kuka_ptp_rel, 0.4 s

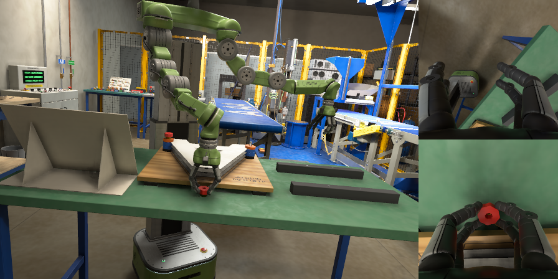R joints -1 33 23 27 149 100 -88, 632 -185 28, 0 0 -100, -52 -86 0, 21, tips 19 -17 147, 18 20 147, -18 20 147, -18 -19 147. L joints 60 42 31 22 141 117 -100, 377 713 161, 1 0 -100, 100 0 1, 91, tips 19 23 146, 18 -84 143, -18 -84 142, -18 23 146. Torso joints 833. Base. Camera 1418 -636 402, -85 49 -21, 48 87 8

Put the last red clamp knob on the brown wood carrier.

R: PTP_REL {A1 0.03, A2 0.29, A3 -0.34, A4 -0.19, A5 0.13, A6 -0.29, A7 0.09}
R: GRIP(2.2)
R: SET_thumb({thumb_x 0.1, thumb_y 10.4, thumb_z -4.6})
R: SET_index({index_x 0.0, index_y -10.2, index_z -5.9})
R: SET_middle({middle_x 0.0, middle_y -10.3, middle_z -5.9})
R: SET_ring({ring_x 0.0, ring_y 11.0, ring_z -5.9})
L: PTP_REL {A1 -0.05, A2 0.08, A3 -0.09, A4 -0.03, A5 0.00, A6 -0.04, A7 0.07}
L: GRIP(90.6)
